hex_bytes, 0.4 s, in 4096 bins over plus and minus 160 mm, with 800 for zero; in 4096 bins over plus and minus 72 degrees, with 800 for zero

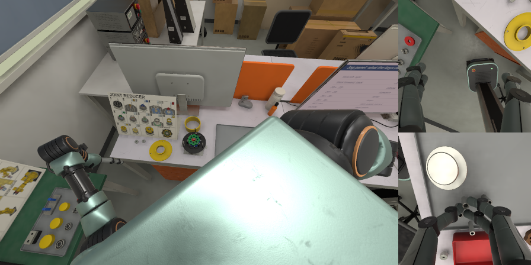R 331 832 331, -2 100 6, 7 -6 100, 0, tips 0 -9 146, 12 11 148, -12 5 144. L -431 643 171, 0 100 0, 88 0 47, 126, tips 0 75 145, 12 -74 147, -12 -74 147. Base. Camera 886, 0 87 49, 100 0 0

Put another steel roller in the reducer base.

90282652A7FD80981DFFF800800800800800800800800800800800800800800800000800800800800800800800800800800800800
